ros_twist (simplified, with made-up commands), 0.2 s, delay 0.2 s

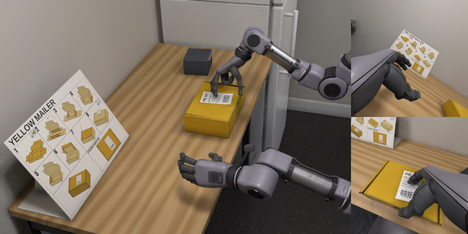R 546 -196 953, -18 42 -89, 98 0 -20, 80, tips 15 1 124, 25 91 125, 5 101 124, -11 40 66, -27 37 60. L 528 229 990, 59 -74 -31, -80 -58 -15, 72, tips 15 -3 124, 25 -91 125, 5 -90 125, -15 -91 122, -37 -89 109. Base. Camera 199 1147 1809, 32 -76 -57, -94 -35 -7

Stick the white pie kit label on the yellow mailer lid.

right_twist: {linear: {x: -0.014, y: 0.004, z: 0.004}, angular: {x: 0.00, y: 0.00, z: 0.00}}
right_gripper: {position: 0.085}
right_thumb: {thumb_x: 0.000, thumb_y: 0.000, thumb_z: 0.000}
right_index: {index_x: 0.000, index_y: 0.000, index_z: 0.000}
right_middle: {middle_x: 0.000, middle_y: -0.019, middle_z: 0.002}
right_ring: {ring_x: 0.000, ring_y: 0.000, ring_z: 0.000}
right_little: {little_x: 0.000, little_y: 0.000, little_z: 0.000}
left_twist: {linear: {x: 0.000, y: 0.000, z: 0.000}, angular: {x: 0.00, y: 0.00, z: 0.00}}
left_gripper: {position: 0.073}
left_thumb: {thumb_x: 0.000, thumb_y: 0.000, thumb_z: 0.000}
left_index: {index_x: 0.000, index_y: 0.000, index_z: 0.000}
left_middle: {middle_x: 0.000, middle_y: 0.000, middle_z: 0.000}
left_ring: {ring_x: 0.000, ring_y: 0.000, ring_z: 0.000}
left_little: {little_x: 0.000, little_y: 0.000, little_z: 0.000}
cmd_vel: {linear: {x: 0.000, y: 0.000}, angular: {z: 0.00}}
